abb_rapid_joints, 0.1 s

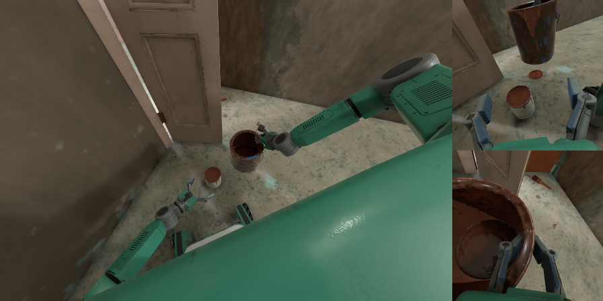R joints 75 53 45 106 -15 48 109, 495 -369 374, 74 3 -67, 21 -96 18, 6. L joints 7 14 128 68 -45 -19 54, 392 -21 266, 45 -84 -30, -88 -47 0, 116. Torso joints 16. Base. Head -22 57. Camera 107 -29 1005, 50 -20 -84, -38 -93 0
T_ROB_R: MoveAbsJ [75.5,52.7,45.2,105.6,-14.5,48.2,109.2], vmax, fine, tool0;
T_ROB_R: g_MoveTo 6.2;
T_ROB_L: MoveAbsJ [7.0,14.2,128.2,68.5,-44.9,-19.4,54.2], vmax, fine, tool0;
T_ROB_L: g_MoveTo 116.0;
Set_torso [15.6];
Set_base [0.0,0.0,0.0];
Set_head [-22.1,57.0];

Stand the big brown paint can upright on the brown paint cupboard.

T_ROB_R: MoveAbsJ [75.9,53.7,45.5,106.2,-14.9,46.9,110.0], vmax, fine, tool0;
T_ROB_R: g_MoveTo 0.9;
T_ROB_L: MoveAbsJ [6.9,14.2,128.3,68.5,-44.9,-19.4,54.2], vmax, fine, tool0;
Set_base [0.8,-2.8,-6.0];
Set_head [-21.9,57.0];
